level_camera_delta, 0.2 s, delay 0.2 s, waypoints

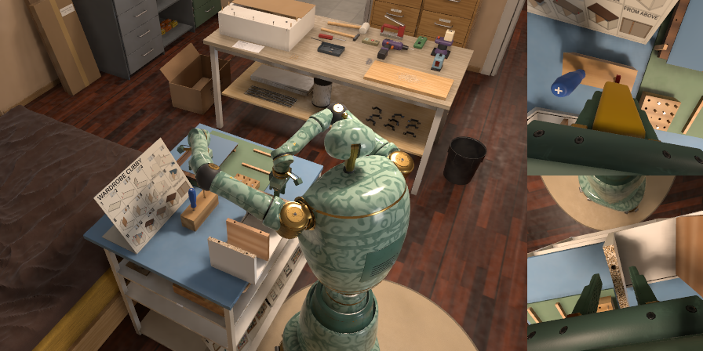R 64 1368 1320, -2 100 0, -45 -1 -89, 44. L -261 1360 1424, -3 100 2, 46 0 89, 42. Base. Camera 1562, 0 69 72, 100 0 0

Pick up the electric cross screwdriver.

R500501500 L540460520500501500460 B500500500
